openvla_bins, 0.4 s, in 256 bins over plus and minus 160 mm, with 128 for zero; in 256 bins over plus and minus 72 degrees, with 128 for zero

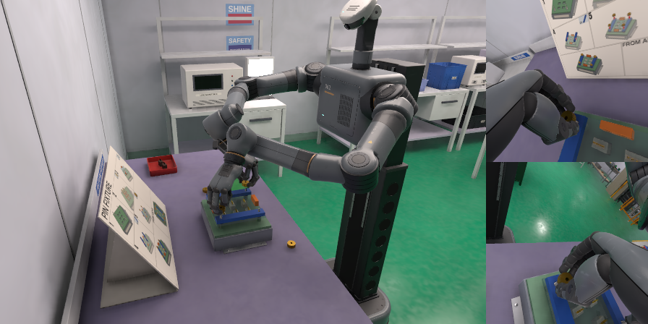R 11 65 1130, 0 90 44, 88 21 -42, 17, tips 17 29 123, 25 61 125, 6 64 125, -14 43 56. L -71 135 982, -2 91 42, 46 -36 81, 16, tips 17 -28 123, 25 -60 125, 6 -63 125, -14 -42 57. Camera 1521, 0 -90 -43

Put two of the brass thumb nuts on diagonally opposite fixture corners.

128 138 135 128 131 128 5 128 128 128 128 128 128 128 128 128 128 128 128 128 139 134 127 132 128 3 128 128 128 128 128 128 128 128 128 128 128 128
